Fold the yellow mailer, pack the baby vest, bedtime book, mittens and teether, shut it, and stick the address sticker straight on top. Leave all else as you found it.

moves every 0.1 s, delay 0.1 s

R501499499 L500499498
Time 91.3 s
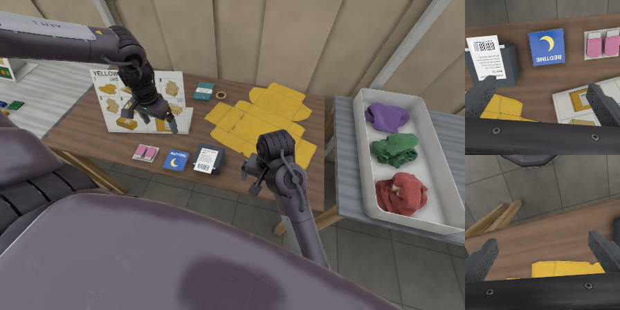C559 R525643309500600500409500541110e551622228 L438635361500600500409500541110e402526308 E525558

hold
L498498499501499500500
R500500498 L495498500501498500500
L491498501501496500500
L487497501501495499500
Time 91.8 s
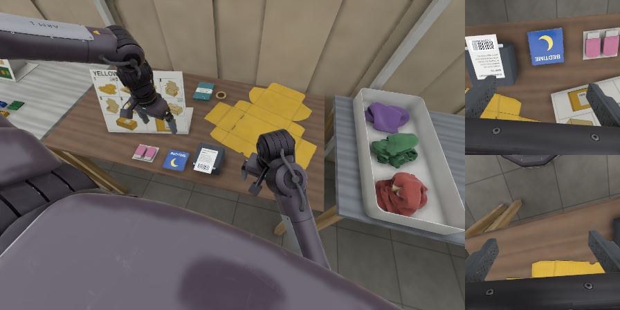C559 R525643309500600500409500541110e550622228 L436635361500600500408500539110e400527307 E525558

L484498501501494499500e492504493
L483499501501492499500e493502493
L482500500502491498500e491506491
L481501499502491498500
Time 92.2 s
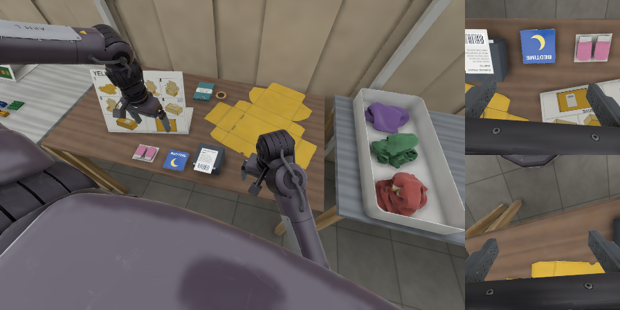C559 R525643309500600500409500541110e551622228 L429635362502600502404501529110e396529302 E525558

L481504497501491497500
L482507496500490496500
L485510495499490496500
L490513493499490496500e491522492
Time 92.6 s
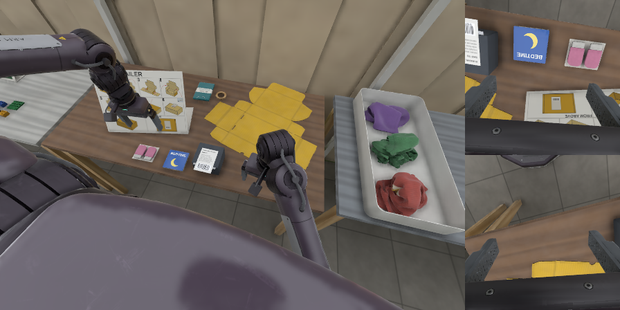C559 R526643309500600500409500541110e551622229 L421638362507600504401507514110e390536297 E525558

L496516492499491495500e490529490
L503519491498492494500e493531493
L510521490497493493500e496530497
L517523491497495493500e500533499
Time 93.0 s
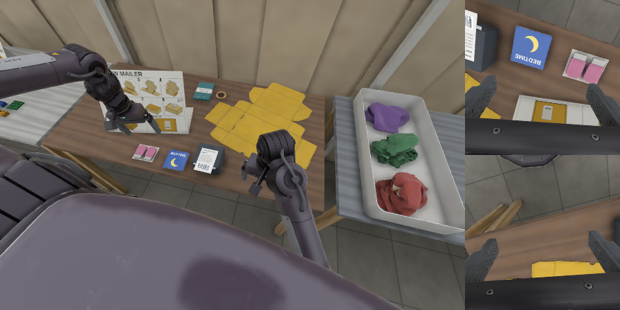C559 R526643309500600500409500541110e551622228 L420646360515599502401515500110e387548294 E525558

L525523492497496493500e502537501
L534521495496498493500e508537507
L539520495496500493500e512534512
L545516499497503493500e516530515
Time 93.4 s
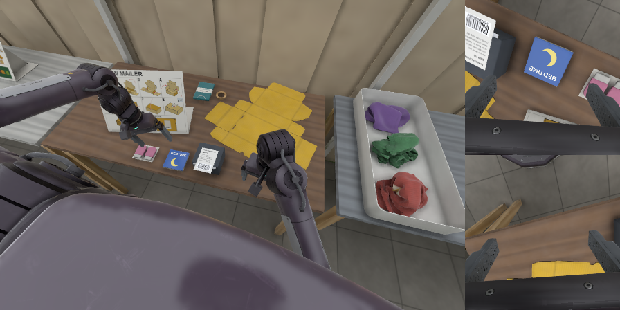C559 R526643309500600500409500541110e551622229 L433657357526596497404526494110e390562296 E525558

L548515499497504495500e519528517
L550510501498505496500e523524522
L551506501498507497500e525520522
L552502502499508498500e528515524
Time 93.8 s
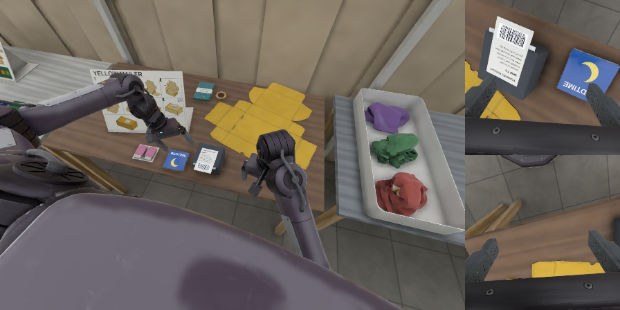C559 R526643309500600500409500541110e551622228 L454663358533594491406534500110e399573305 E525558

L550499502500509499500e530510526
L548495503501509500500e530505525
L545493502501509502500e531502524
L540492503502509503500e532499523
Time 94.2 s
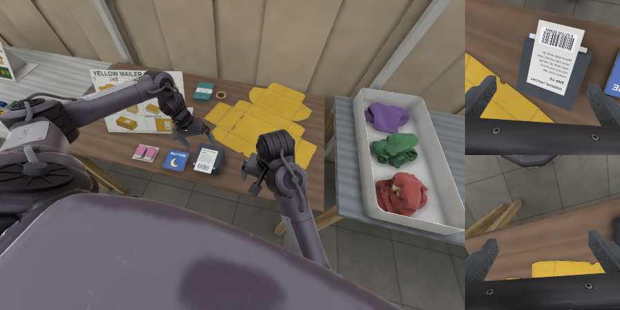C559 R525643309500600500409500541110e551622228 L476662360532594486407534513110e412575315 E525558

L536490504503509504500e531496521
L531489504504509505500e529493519
L528489505505508505500e527490517
L523488505505507505500e525489515
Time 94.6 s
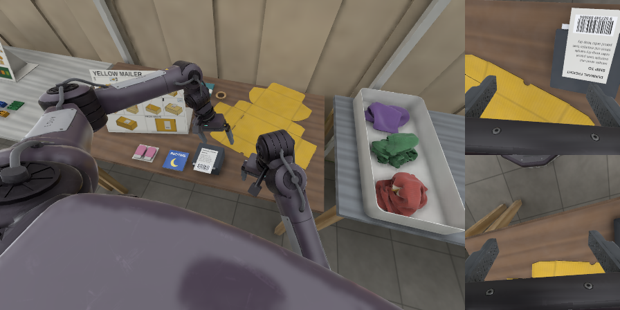C559 R525643309500600500409500541110e550622228 L491658362524596487408527527110e424572323 E525558

L519488505504506505500e524491512
L515489505504505504500e520490510
L512490505504504504500e517490508
L509491504504503503500e515493507
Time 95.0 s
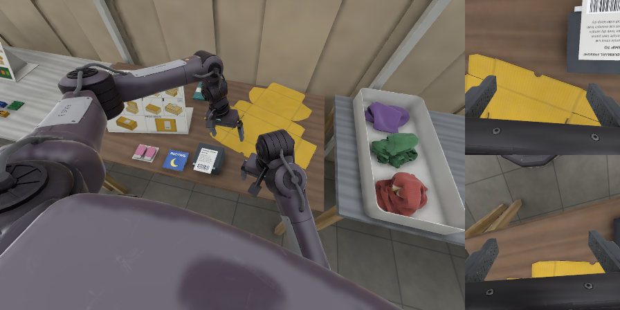C559 R525643309500600500409500541110e550622228 L498654365516598491409519537110e432567328 E525558

L507493503503502502500e510494504
L504496501502502502500
L502498499
hold
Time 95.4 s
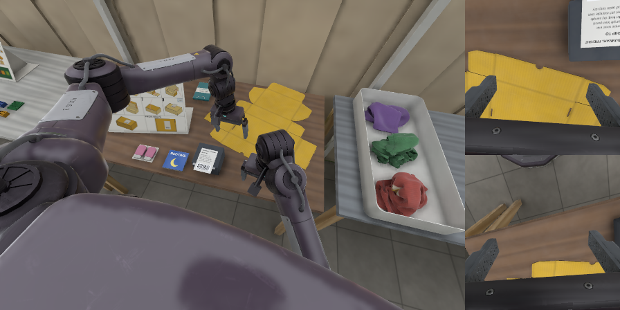C559 R525643309500600500409500541110e550622228 L501652367512599494410514541110e434566329 E525558

hold
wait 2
L501498497
hold
hold
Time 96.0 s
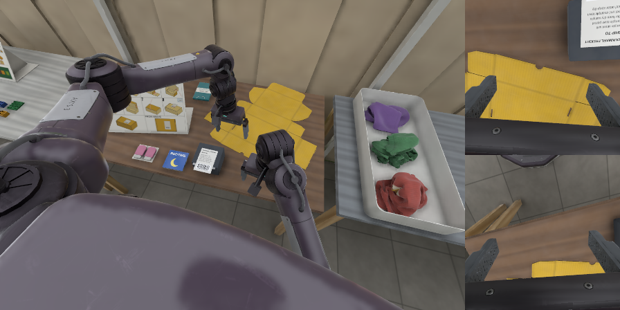C559 R525643309500600500409500541110e550622228 L501651367513599494410514541110e434566329 E525558

hold
R501499500
R500499504503498499500 L500499498
R499498512507495497500
R498496521510492495500
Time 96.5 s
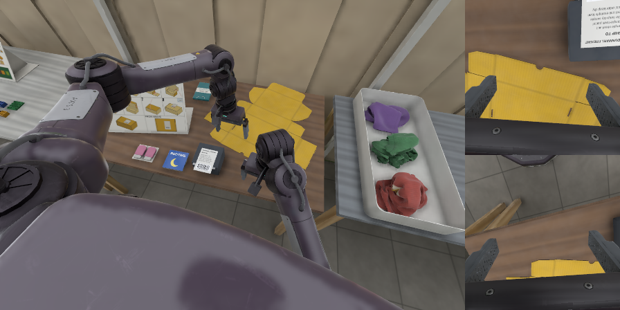C559 R525643311501600503408500539110e552622230 L501651366513599494410514541110e434566329 E525558

R495494530514488494500
R491493536518484492500e514495517
R487491541521480491500
R481491542522475492500
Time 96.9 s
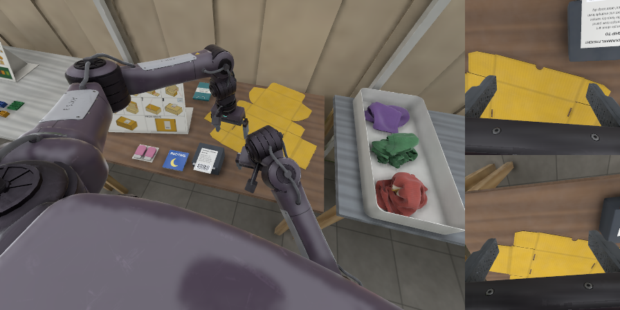C559 R522641326509596527402504519110e559620238 L501651366513599494410514541110e434566329 E525558

R477492539521471492500
R473496533519469492500e527484527
R473503525515466492500e529479529
R477513515510465492500e530476527
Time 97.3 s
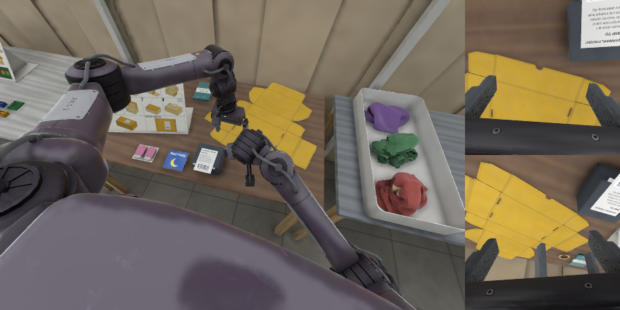C559 R511639342502582557404517478110e571612249 L501651366513599494410514541110e434566329 E525558

R485522505505465492500e530473525
R498529494499467492500e529471523
R513534486493471491500e528469521
R528535480488475491500e526467519
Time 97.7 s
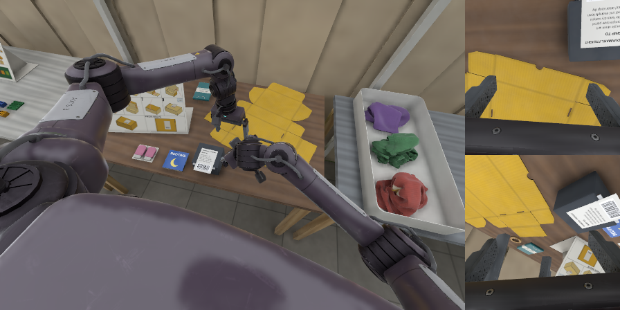C559 R506649344483581556430530435110e585600259 L501651366513599494410514541110e434566329 E525558

R541532476484480492500e524466516
R550527474482485492500e521467513
R554519473481490492500e517469511
R554512474482494493500e514472509
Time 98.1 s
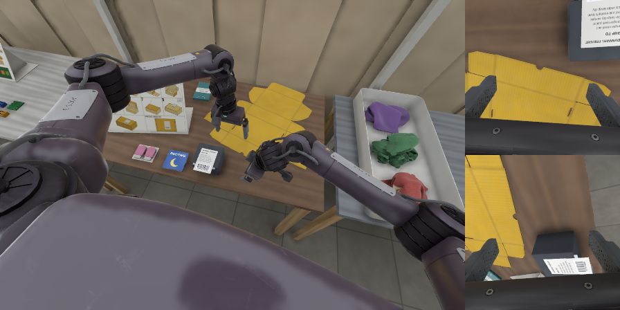C559 R525663334482594530455519413110e595586264 L501651366513599494410514541110e434566329 E525558

R549506477484497494500e511476507
R541501480487499495500e508481505
R531499485490500496500e505485504
R519498489494500498500e502491503
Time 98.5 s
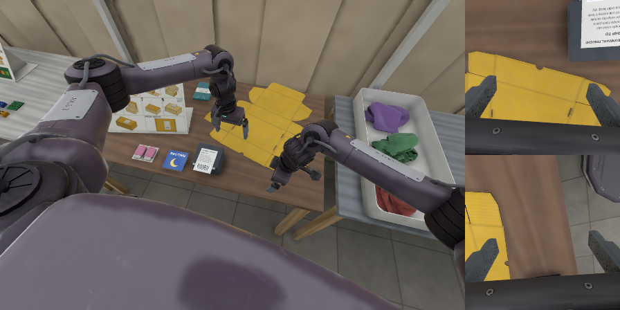C559 R544665325489599508459503409110e599577266 L501651366513599494410514541110e433566329 E525558

R508498494497500499500
hold
hold
hold
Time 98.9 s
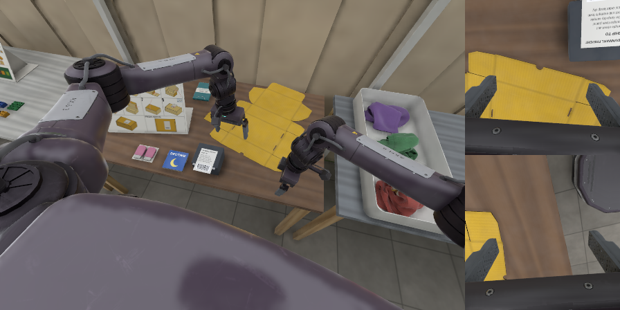C559 R548665323491599504459500409110e600576266 L501651366513599494410514541110e433566329 E525558

hold
hold
R501499498
hold
hold
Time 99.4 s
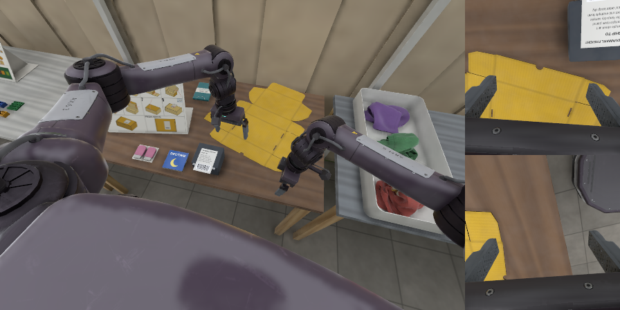C559 R548665323491599504459500409110e600576266 L501651366513599494410514541110e433566329 E525558

hold
B502501500
B506504499
B512508497
R500500500 B517511495
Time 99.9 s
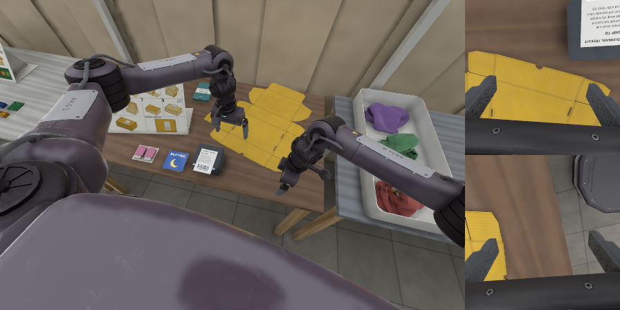C559 R548665324491599504459500409110e600576268 L501651367512599494410514541110e434566331 E525558

B523515494
B528518493
B533521492
B537523491
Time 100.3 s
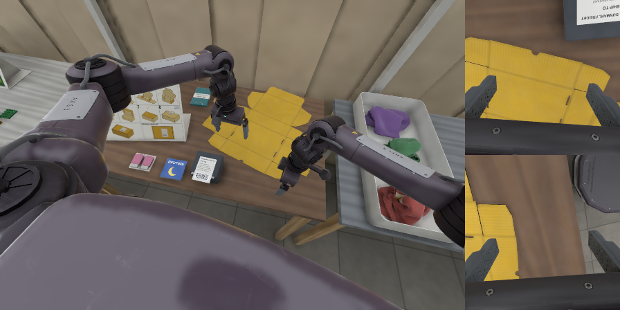C559 R548665324491599504459500409110e600576268 L501651367512599494410514541110e434566332 E525558

B540525490
B542527489
B544528489
B545529489
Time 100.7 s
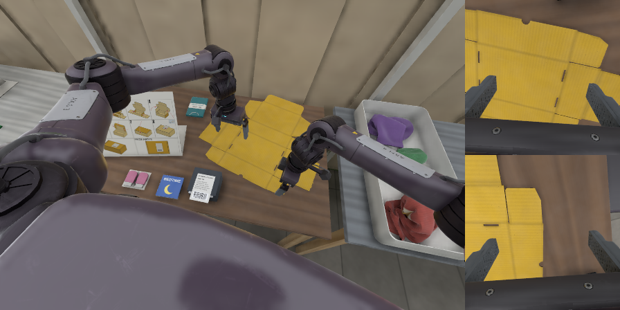C559 R548665323491599504459500409110e600576268 L501651366512599494410514541110e434566332 E525558

B545529489
B545529489
B544528489
B542527489
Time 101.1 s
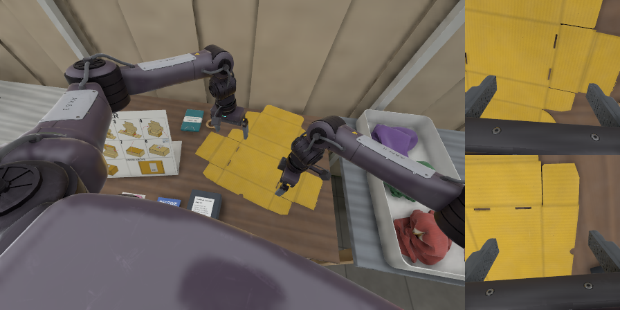C559 R548665323491599504459500409110e600576268 L501651366513599494410514541110e434566332 E525558

B540525490
B536523491
B532520492
B527517493
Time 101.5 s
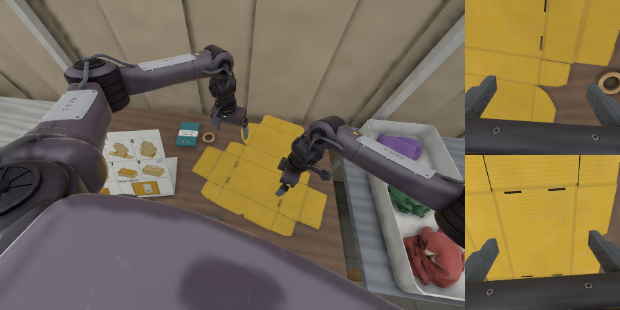C559 R548665323491599504459500409110e600576266 L501652366513599494410514541110e433565330 E525558

B522514494
B517511496
B512508497
B506504499
